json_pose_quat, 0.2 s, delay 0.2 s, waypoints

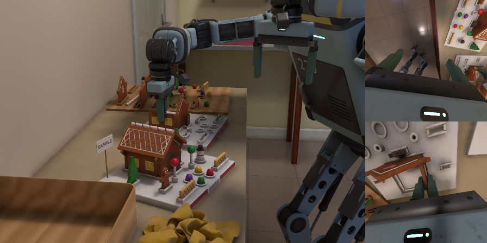R 578 -123 60, 0 -1 -100, 61 79 0, 10. L 401 271 265, 0 0 -100, 64 -77 0, 110. Base. Camera 920 1105 501, -30 -89 -34, -95 32 -1
{"right": {"position": [0.578, -0.123, 0.060], "rotation": [0.002, 0.324, 0.946, -0.002], "gripper": 0.010}, "left": {"position": [0.401, 0.271, 0.265], "rotation": [0.001, 0.941, 0.340, 0.001], "gripper": 0.110}, "base": [0.000, 0.000, 0.000]}

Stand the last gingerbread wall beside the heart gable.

{"right": {"position": [0.578, -0.123, 0.070], "rotation": [-0.001, 0.324, 0.946, 0.004], "gripper": 0.016}, "left": {"rotation": [0.000, 0.941, 0.338, -0.004]}}
